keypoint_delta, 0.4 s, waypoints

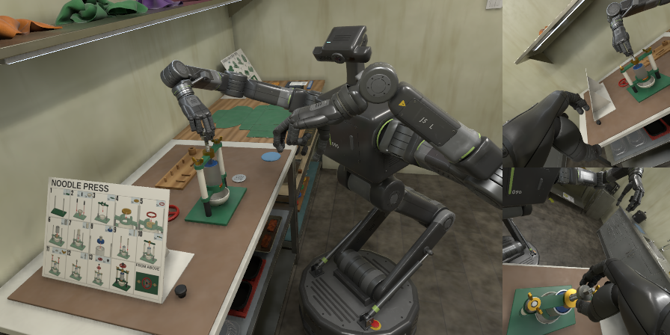R -199 445 1061, 0 100 0, 62 0 -78, 23, tips 15 28 124, 24 66 125, 6 66 125, -10 40 63, -21 39 57. L 73 351 702, -29 96 7, 93 30 -24, 66, tips 15 -6 124, 24 -87 125, 7 -88 125, -10 -41 66, -21 -39 60. Base. Camera 736, -5 48 88, 99 10 0

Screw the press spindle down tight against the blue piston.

R500500499527499497473499507t501518495i499491498m500491497r500500495l500500497 L500500500504501500496499502t499500500i500500500m500499500r500500500l500500500 B500500500
